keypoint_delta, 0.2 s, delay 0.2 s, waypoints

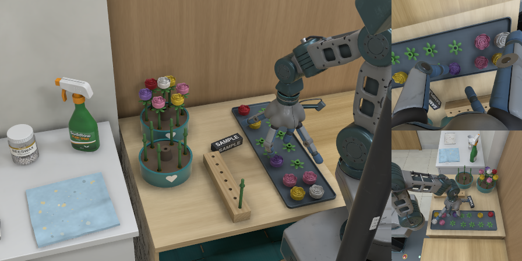R 260 969 1131, -1 100 0, -64 -1 -77, 59, tips 0 -37 158, 124 0 138, 0 41 158, -124 0 138. Base. Camera 1059, 1 63 78, 100 -2 0

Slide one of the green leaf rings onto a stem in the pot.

R543519507485500484518501518t500513500i500500500m500487500r500500499 B500500499
